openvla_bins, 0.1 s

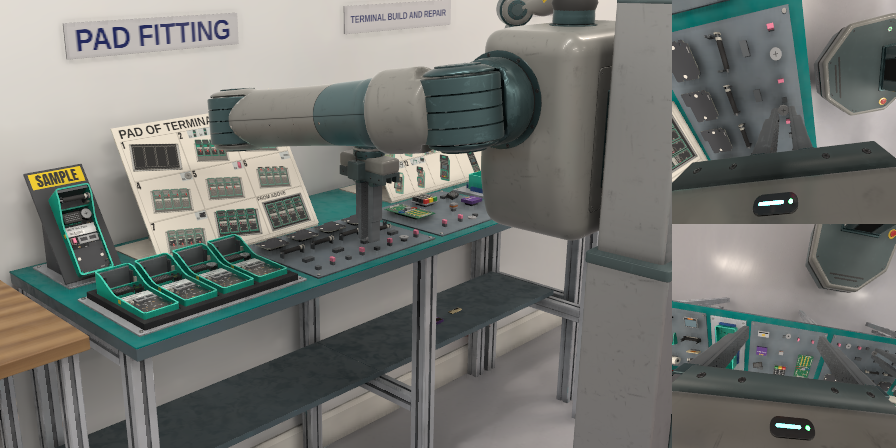R 383 -209 1863, 1 96 29, -72 21 -66, 128. L 68 20 1732, 1 95 30, 65 22 -73, 19. Base. Camera 572, -1 -95 -30

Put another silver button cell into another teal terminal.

128 128 128 128 128 128 255 112 127 120 128 127 128 32 128 128 128
